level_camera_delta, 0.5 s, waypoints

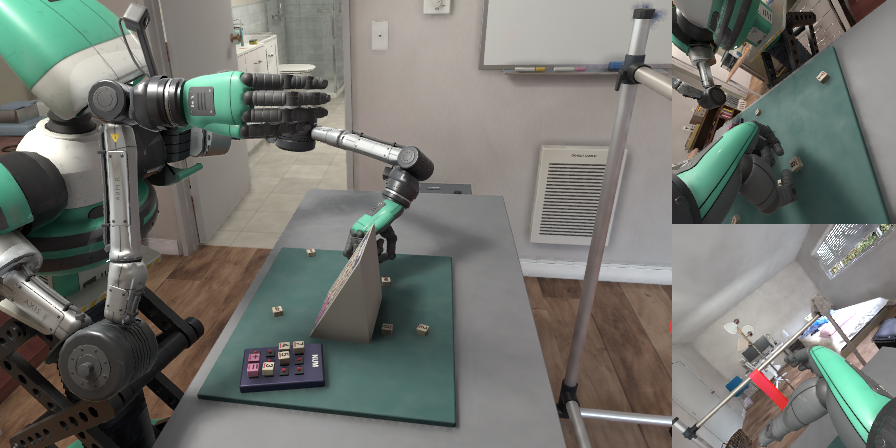R -57 135 686, 84 13 52, 54 -15 -83, 96, tips 15 -12 123, 21 106 124, 4 106 125, -13 107 122, -28 104 102. L 55 540 924, 8 97 -23, 95 0 31, 12, tips 18 -28 106, 18 -66 108, 6 -43 74, -10 -40 66, -21 -39 60. Camera 575, -2 43 90, 100 4 0

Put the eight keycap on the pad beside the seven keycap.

R500500500 L500519500500500500501t500500500i500500500m500500500r500500500l500500500
